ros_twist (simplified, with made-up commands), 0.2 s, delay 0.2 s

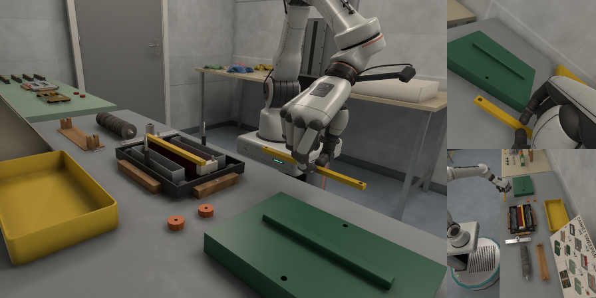R 482 403 886, 0 0 -100, 100 -6 0, 0, tips 24 51 154, 26 81 156, 9 64 90, -15 60 80, -31 60 73. Camera 1016 686 1145, -65 -67 -35, -73 68 4

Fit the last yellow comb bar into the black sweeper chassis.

twist: {linear: {x: 0.073, y: -0.199, z: 0.080}, angular: {x: 0.00, y: 0.00, z: 0.03}}
gripper: {position: 0.000}
thumb: {thumb_x: 0.000, thumb_y: 0.000, thumb_z: 0.000}
index: {index_x: 0.000, index_y: 0.000, index_z: 0.000}
middle: {middle_x: 0.000, middle_y: 0.000, middle_z: 0.000}
ring: {ring_x: 0.000, ring_y: 0.000, ring_z: 0.000}
little: {little_x: 0.000, little_y: 0.000, little_z: 0.000}
